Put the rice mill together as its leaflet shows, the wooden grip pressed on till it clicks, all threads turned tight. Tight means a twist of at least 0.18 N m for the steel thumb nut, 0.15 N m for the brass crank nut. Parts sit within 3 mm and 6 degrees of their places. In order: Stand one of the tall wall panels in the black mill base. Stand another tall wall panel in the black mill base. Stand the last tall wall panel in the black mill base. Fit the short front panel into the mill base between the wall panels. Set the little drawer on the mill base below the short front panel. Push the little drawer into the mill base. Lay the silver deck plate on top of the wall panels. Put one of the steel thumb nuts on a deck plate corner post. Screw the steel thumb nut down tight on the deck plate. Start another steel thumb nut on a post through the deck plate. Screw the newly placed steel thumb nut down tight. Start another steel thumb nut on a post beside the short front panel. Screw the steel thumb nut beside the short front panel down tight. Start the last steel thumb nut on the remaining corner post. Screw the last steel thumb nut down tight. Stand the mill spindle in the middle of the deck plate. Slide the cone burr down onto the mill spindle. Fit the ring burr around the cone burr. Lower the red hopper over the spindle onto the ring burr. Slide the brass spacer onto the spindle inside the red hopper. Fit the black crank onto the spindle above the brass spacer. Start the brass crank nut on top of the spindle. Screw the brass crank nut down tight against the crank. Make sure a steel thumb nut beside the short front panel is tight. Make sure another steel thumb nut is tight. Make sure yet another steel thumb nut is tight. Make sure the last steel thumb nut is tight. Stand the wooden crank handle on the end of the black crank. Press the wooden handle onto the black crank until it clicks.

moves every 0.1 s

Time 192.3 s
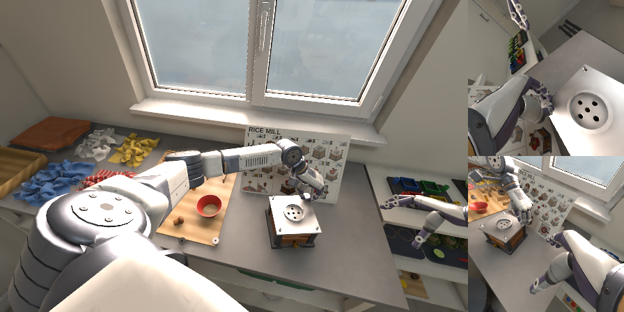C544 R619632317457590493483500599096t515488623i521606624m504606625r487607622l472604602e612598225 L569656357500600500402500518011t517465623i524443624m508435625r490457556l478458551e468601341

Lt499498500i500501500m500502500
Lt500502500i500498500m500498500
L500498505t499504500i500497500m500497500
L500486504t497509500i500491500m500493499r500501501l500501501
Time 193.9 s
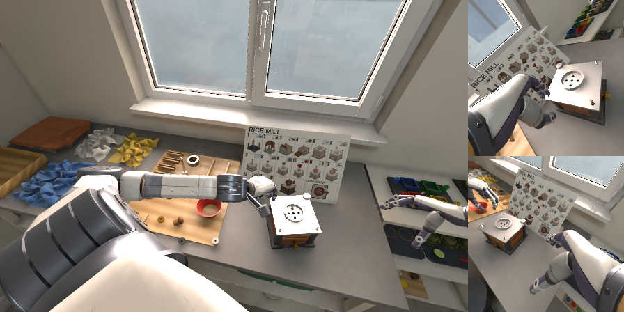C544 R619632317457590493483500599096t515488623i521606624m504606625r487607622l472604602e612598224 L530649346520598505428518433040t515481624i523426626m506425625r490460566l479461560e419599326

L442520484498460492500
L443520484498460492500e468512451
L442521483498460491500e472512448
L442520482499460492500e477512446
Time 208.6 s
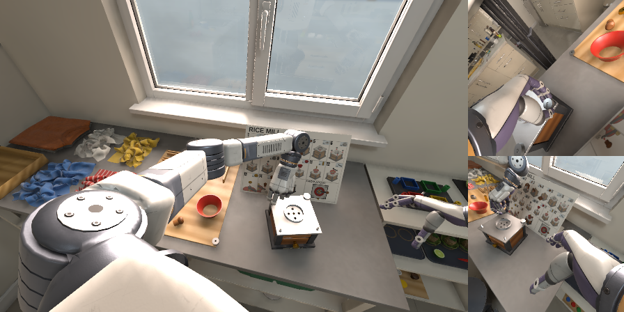C544 R619632317457590493483500599096t515488623i521606624m504606625r487607622l472604602e612598224 L539656357500600500551500586018t515471624i524438625m506438625r490457556l478459551e483592342

L501500499500544500500
L501500499500522500500e510485503
hold
hold
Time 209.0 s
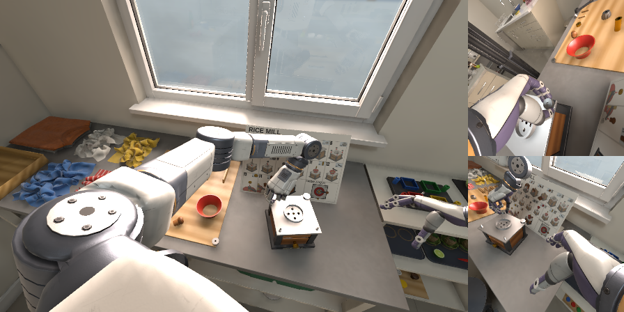C544 R619633317457590493483500599096t515488623i521606624m504606625r487607622l472604602e612598224 L539656357500600500574500568018t515470624i524438625m506438625r490457556l478459551e489585344

hold
L501500499500499500500t500491498i499505499m500503499
L501499499500495500500t500498500i500501500m500501500
L500499499500476500500t500502500i500498500m500498500
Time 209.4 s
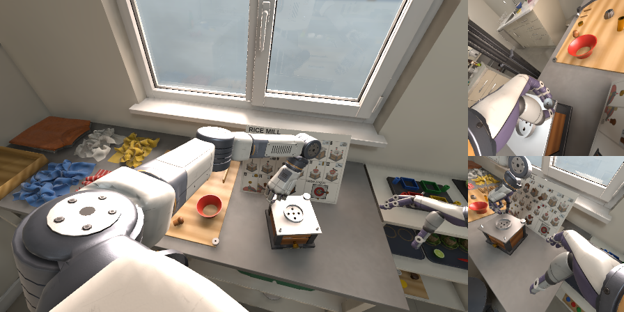C544 R619633317457590493483500599096t515488623i521606624m504606625r487607622l472604602e612598224 L539656357500600500571500571019t515472624i524437625m506437625r490457556l478459551e489585344

L500500500501456500500t500504500i500496500m500496500
L499501501501442500500t500504500i500496500m500495500
L499501501500439500500i500497500e453508505
L498500501500438499500t500501500i500498500m500497500r500502504l500500502
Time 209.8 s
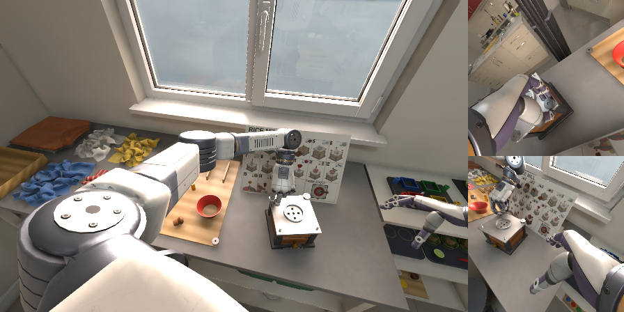C544 R619633317457590493483500599096t515488623i521606624m504606625r487607622l472604602e611598224 L539656357499600500505500600028t515475624i524432625m506433625r490457556l478459551e478588346

L498500500500437499500l500501503
L499499500500438499500i500499500r500502507l501502506
L499500500500439499500i500499500m500499500r500500504l500501503e438500496
L499500500500439499500r500500504
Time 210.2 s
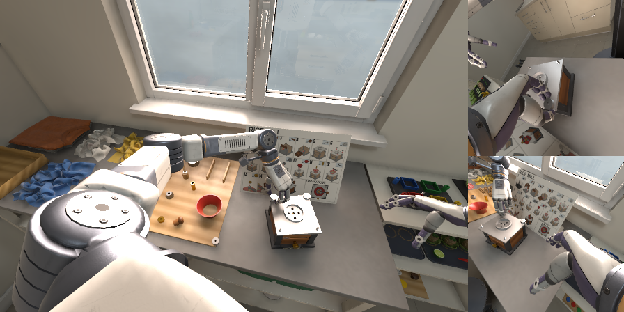C544 R619632317457590493483500599096t515488623i521606624m504606625r487607622l472604602e612598224 L539656357499600500431499572029t515475624i524431625m507431625r490459562l478460556e455590346

L499500500500441499500l500500502
L499500499500446499500r500500502
L499500499501453499500r500500502
L500500498500458500500l501500502
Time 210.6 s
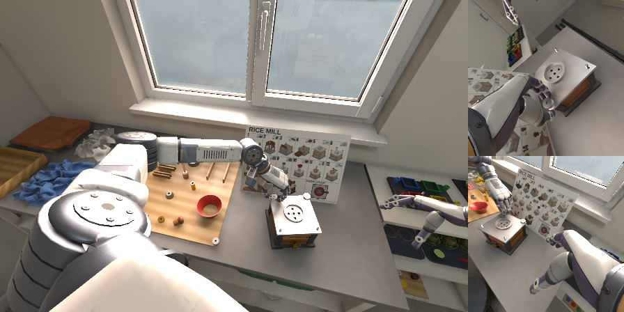C544 R619632317457590493483500599096t515488623i521606624m504606625r487607622l472604602e612598224 L538656357499600500402499519030t515475624i524431625m507431625r490459565l478460558e439587344

L501500499500460499500r500501501
L500500499500460500500
L500500499500459500500
L501499500500455500500
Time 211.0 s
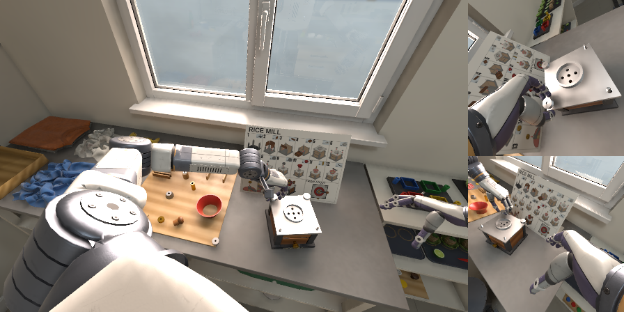C544 R619633317457590493483500599096t515488623i521606624m504606625r487607622l472604602e612598224 L538656356499600499408499461030t515476624i524431625m507431625r490460566l479460559e435589341

L501500500501450499500
L501500501501443499500l500501500
L501500501501440500500
L501500501500439500500
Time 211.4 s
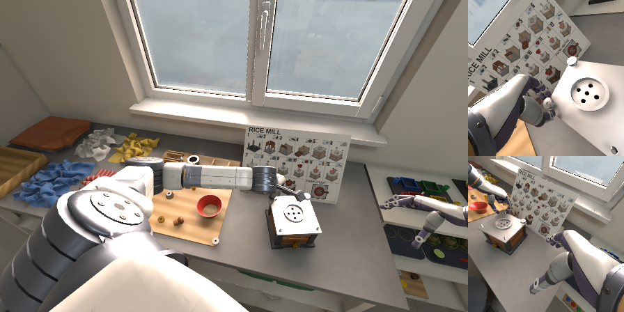C544 R619632317457590493483500599096t515488623i521606624m504606625r487607622l472604602e612598224 L539655357501600500458500409030t515476624i524431625m507431625r490460566l479461559e442602336

L500500500500438501500
L500501500500437501500
L501500499500438501500e562525481
L502501498500447501500e552498502
